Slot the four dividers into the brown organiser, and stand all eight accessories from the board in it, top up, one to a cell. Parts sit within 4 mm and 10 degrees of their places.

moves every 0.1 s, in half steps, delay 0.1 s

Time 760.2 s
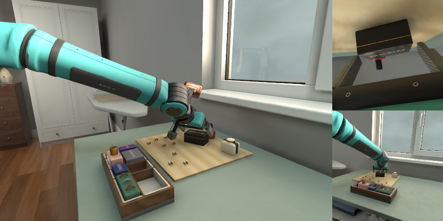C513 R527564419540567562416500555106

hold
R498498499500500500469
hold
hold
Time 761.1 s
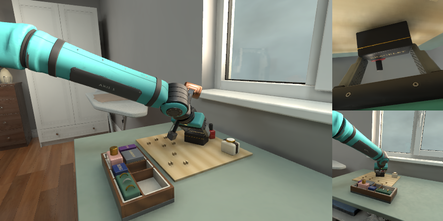C513 R526563419540567562416500555081

R467438444500512500504
R454440420500516500500
R445444404500520500500
R439454391500520500500
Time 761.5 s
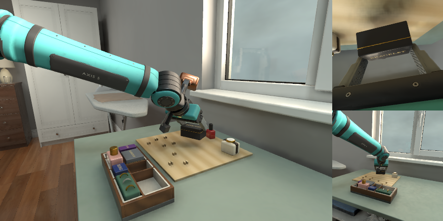C513 R521554409544567560420499560081

R436462386498522499500
R435470384498522499500
R433476383498524499500
R434480381500524500500
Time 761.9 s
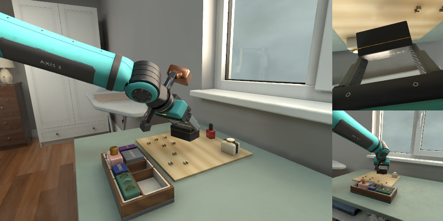C513 R512548391551567553428500569081

R432484381500524500500
R432488381500524500500
R432494381497524501500
R431500382497522501500
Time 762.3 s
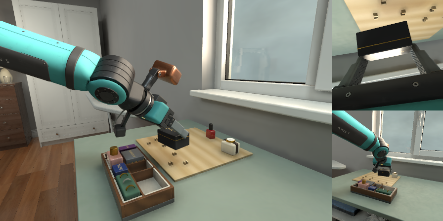C513 R501546371558567546438499579081

R435506384497522501500
R440512394500520500500
R447518409500518500500
R460526433500514500500
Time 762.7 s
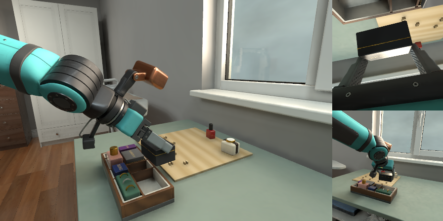C513 R491547352563567539448500585081

R474528455497510501500
R485522476
hold
hold
